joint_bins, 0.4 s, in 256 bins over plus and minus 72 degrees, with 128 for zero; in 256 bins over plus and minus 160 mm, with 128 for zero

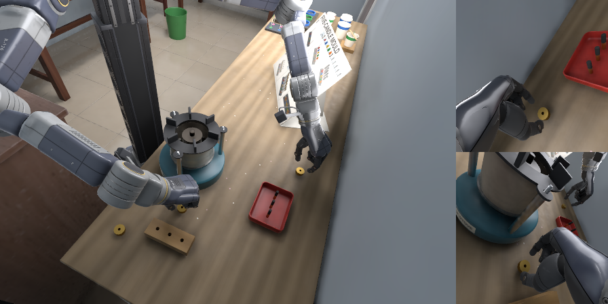R joints 31 68 -87 57 106 -68 -75, 547 -103 44, 0 0 -100, -4 100 0, 21, tips 15 22 125, 15 72 125, 6 44 74, -10 40 66, -22 39 59. L joints 47 79 -106 72 58 -41 45, 628 281 53, -1 0 -100, -100 -4 1, 21, tips 15 -21 125, 15 -72 126, 6 -43 74, -10 -40 66, -22 -39 60. Torso joints 587. Base. Camera 847 -221 649, -48 41 -77, 55 83 10

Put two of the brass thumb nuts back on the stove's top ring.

128 128 128 128 128 128 128 55 128 128 128 128 128 128 128 128 128 128 128 128 128 128 128 127 127 127 127 126 128 130 56 128 128 128 128 128 128 128 128 128 128 128 128 128 128 128 128 128 128 128
